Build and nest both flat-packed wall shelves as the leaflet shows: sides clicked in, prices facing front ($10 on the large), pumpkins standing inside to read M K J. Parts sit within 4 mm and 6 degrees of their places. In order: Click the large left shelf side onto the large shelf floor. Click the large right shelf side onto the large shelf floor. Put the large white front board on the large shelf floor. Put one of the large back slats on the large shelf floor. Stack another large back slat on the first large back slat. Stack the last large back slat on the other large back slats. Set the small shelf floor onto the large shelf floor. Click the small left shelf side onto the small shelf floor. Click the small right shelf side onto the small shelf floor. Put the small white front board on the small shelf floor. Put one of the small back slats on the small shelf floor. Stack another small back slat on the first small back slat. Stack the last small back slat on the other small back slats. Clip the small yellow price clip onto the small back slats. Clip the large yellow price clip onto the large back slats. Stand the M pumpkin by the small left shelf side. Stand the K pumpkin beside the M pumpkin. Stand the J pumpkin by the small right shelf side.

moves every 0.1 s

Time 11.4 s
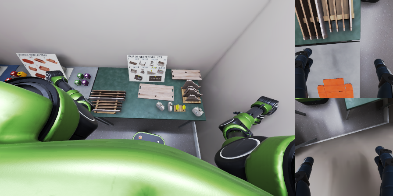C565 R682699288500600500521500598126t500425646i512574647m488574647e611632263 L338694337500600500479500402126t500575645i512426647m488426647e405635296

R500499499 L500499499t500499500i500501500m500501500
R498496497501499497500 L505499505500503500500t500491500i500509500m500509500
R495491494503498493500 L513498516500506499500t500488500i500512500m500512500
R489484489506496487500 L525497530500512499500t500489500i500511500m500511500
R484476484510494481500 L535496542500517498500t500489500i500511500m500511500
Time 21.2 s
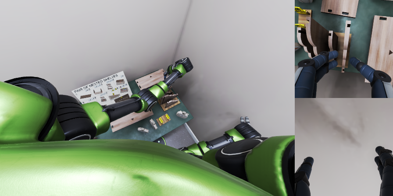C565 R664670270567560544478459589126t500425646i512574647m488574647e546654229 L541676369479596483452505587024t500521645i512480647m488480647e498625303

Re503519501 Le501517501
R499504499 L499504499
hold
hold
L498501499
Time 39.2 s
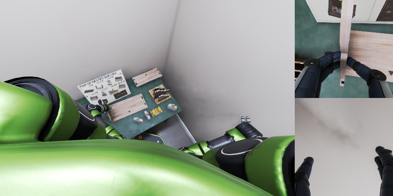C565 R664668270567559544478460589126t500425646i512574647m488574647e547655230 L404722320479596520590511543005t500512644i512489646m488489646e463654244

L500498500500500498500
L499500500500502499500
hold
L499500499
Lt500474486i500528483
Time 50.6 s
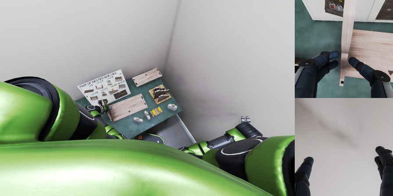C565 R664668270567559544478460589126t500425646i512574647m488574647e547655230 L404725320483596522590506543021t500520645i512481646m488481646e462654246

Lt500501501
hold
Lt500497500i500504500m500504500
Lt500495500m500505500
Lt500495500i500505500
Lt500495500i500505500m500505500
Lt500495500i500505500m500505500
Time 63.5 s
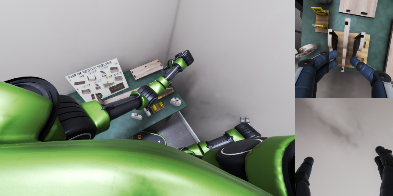C565 R664670270567560544478459589126t500425646i512574647m488574647e546654229 L539667374480596483452505588024t500521645i512480647m488480647e498622307

Re503520501 Le501517502
L498505499
L499501499500500500500
R498500499
hold
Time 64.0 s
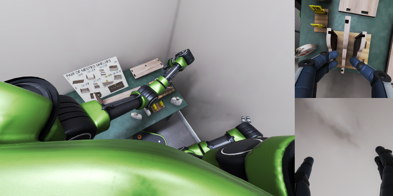C565 R664668270567559544478459589126t500425646i512574647m488574647e547655229 L539666374479596483452505588024t500521645i512480647m488480647e498623307

hold
hold
L499506499
L498511499
L498511499
hold
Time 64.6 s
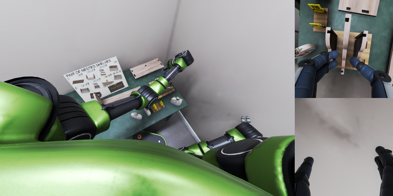C565 R664668270567560544478460589126t500425646i512574647m488574647e547655229 L539668374479596483452505588024t500521645i512480647m488480647e498623307

hold
hold
hold
L499511499
L498522499
L498529499
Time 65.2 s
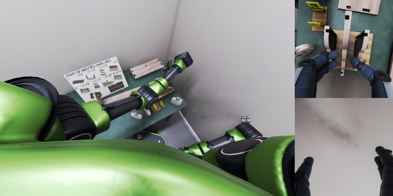C565 R664668270567560544478459589126t500425646i512574647m488574647e547655229 L539672374479596483452505588024t500521645i512480647m488480647e498624307

L498529499
L498527499
L498524499
L499516499
L499508499
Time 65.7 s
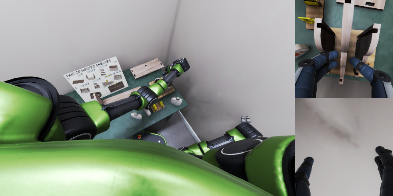C565 R664669270567560544478459589126t500425646i512574647m488574647e547655229 L539682374479596483452505588024t500521645i512480647m488480647e498624306

hold
Lt500496500i500504500m500505500
Lt500495500i500505500
Li500505500m500506500
Lt500495500i500505500m500506500
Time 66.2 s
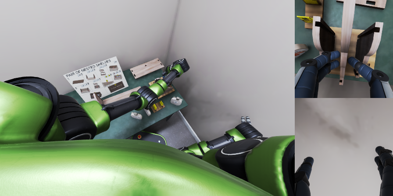C565 R664669270567560544478459589126t500425646i512574647m488574647e547655229 L539683374479596483452505588015t500517645i512484647m488485647e498624306

Lt500495500i500505500m500506500
Lt500495500i500505500m500506500
Lt500501500i500506500m500501500
Lt500488494i500509496m500510495
Lt500476487i500518491m500520490
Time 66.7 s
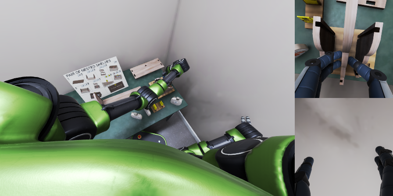C565 R664669270567560544478459589126t500425646i512574647m488574647e547655229 L539683374479596483452505588008t500514645i512489647m488489647e498624306

Lt500467479i500524486m500526486
hold
Lt500469481
Lt500470482
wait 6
L499485500
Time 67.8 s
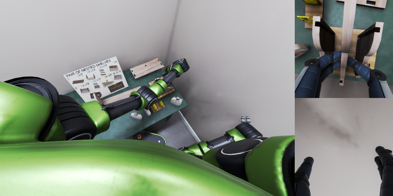C565 R664669270567560544478460589126t500425646i512574647m488574647e547655229 L539683374480596483452505588005t500512644i512490646m488490646e498624306

L499471500501499500500
L501456501502496497500
L503452503504492494500
R499499499 L506465507507485488500
L508483510510479482500
